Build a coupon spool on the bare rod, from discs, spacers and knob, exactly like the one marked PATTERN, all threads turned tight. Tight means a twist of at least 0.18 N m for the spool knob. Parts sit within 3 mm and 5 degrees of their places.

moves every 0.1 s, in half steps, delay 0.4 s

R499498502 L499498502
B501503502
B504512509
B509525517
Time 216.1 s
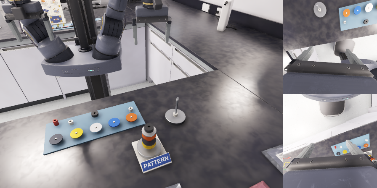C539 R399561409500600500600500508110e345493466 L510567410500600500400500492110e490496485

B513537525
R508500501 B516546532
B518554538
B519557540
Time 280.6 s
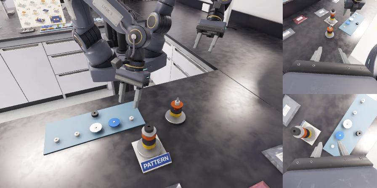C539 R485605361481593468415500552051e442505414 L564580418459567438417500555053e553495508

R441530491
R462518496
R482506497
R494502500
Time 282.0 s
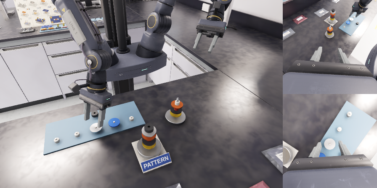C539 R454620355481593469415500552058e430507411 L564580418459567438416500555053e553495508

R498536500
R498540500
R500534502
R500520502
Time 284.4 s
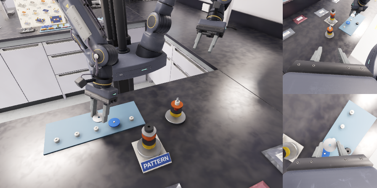C539 R462614356481593469415500552045e432505413 L564580418459567438416500555053e553495508

R629478528
R627492526
R619504524
R607510523
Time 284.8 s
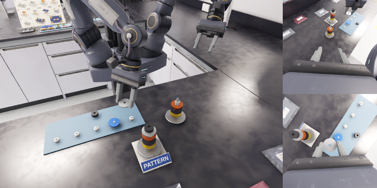C539 R488602361480593469415500552045e443505414 L564580418459567438416500555053e553495508

R585514518
R569516515
R549514512
R530508509
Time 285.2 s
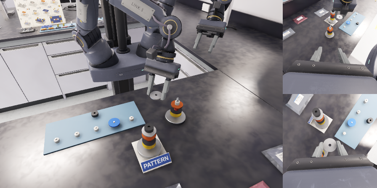C539 R516600366480593469415499552045e462512413 L564580418459567438416500555053e553495508

R512502503
hold
hold
hold
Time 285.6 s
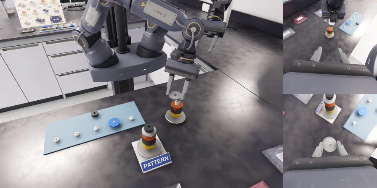C539 R531603370480593469415499552045e474520414 L564581418459567438416500555053e553495508

hold
hold
R496500500
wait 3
R496500502
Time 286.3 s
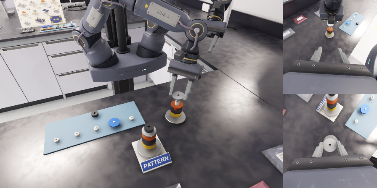C539 R533603370480593469415500552045e476521414 L564580418459567438416500555053e553495508

R496504502
R498508500
R498512500
R498512502
R498508502
R498504502
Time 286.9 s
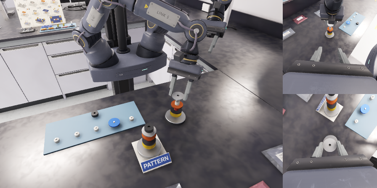C539 R533604370480593469415500552045e476521414 L564580418459567438416500555053e553495508

hold
hold
hold
R496510500
